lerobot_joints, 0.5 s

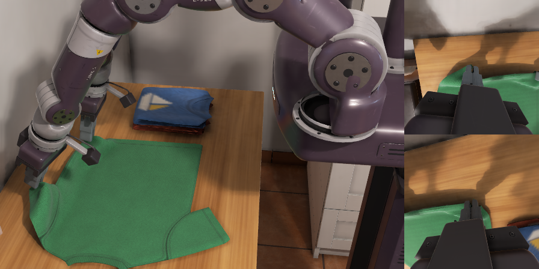R joints -14 63 19 68 -7 19 22, 567 -74 835, 21 1 -98, -2 -100 -1, 5. L joints -3 50 34 65 38 9 -48, 607 139 877, 41 -11 -91, -27 -96 0, 4. Torso joints 784. Base. Camera 196 883 1555, 9 -80 -59, -99 -11 0
{"right_j1.pos": -13.8, "right_j2.pos": 62.6, "right_j3.pos": 18.8, "right_j4.pos": 67.6, "right_j5.pos": -7.4, "right_j6.pos": 19.2, "right_j7.pos": 21.7, "right_grip.pos": 6, "left_j1.pos": -3.2, "left_j2.pos": 49.8, "left_j3.pos": 33.8, "left_j4.pos": 64.9, "left_j5.pos": 37.7, "left_j6.pos": 8.6, "left_j7.pos": -48.5, "left_grip.pos": 4, "t1.pos": 784.4, "forward.pos": 0.0, "left.pos": 0.0, "turn_left.pos": 0.0}

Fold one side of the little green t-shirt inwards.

{"right_j1.pos": -15.8, "right_j2.pos": 43.4, "right_j3.pos": 48.5, "right_j4.pos": 61.9, "right_j5.pos": -43.2, "right_j6.pos": 7.2, "right_j7.pos": 58.9, "right_grip.pos": 8, "left_j1.pos": -6.1, "left_j2.pos": 23.1, "left_j3.pos": 70.4, "left_j4.pos": 56.9, "left_j5.pos": 52.2, "left_j6.pos": -1.8, "left_j7.pos": -49.9, "left_grip.pos": 0, "t1.pos": 784.3, "forward.pos": -0.1, "left.pos": 0.0, "turn_left.pos": 0.0}
